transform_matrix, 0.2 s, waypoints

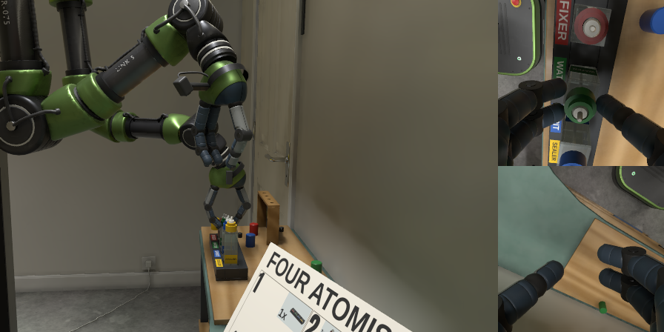R 421 -339 1139, 0 0 -100, -57 82 0, 28, tips 0 -23 145, 12 22 146, -12 22 147. L 470 23 926, -1 0 -100, 100 1 -1, 24, tips 0 21 145, 12 -20 146, -12 -20 146. Base. Camera 346 -1087 1251, 16 97 -16, 99 -15 3
right matrix: -0.823 -0.569 0.000 0.421 -0.569 0.823 -0.001 -0.339 0.000 -0.001 -1.000 1.139; gripper: 0.028; thumb: 0.000 -0.023 0.145; index: 0.012 0.022 0.146; middle: -0.012 0.022 0.147
left matrix: -0.014 1.000 -0.009 0.470 1.000 0.014 0.001 0.023 0.001 -0.009 -1.000 0.926; gripper: 0.024; thumb: 0.000 0.021 0.145; index: 0.012 -0.020 0.146; middle: -0.012 -0.020 0.146
base: 0.000 0.000 0.000

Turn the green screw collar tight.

right matrix: -0.823 -0.569 -0.001 0.421 -0.569 0.823 -0.001 -0.340 0.001 -0.001 -1.000 1.139
left matrix: -0.557 0.831 -0.001 0.472 0.831 0.557 0.000 0.022 0.001 -0.001 -1.000 0.927; gripper: 0.026; thumb: 0.000 0.022 0.145; index: 0.012 -0.021 0.146
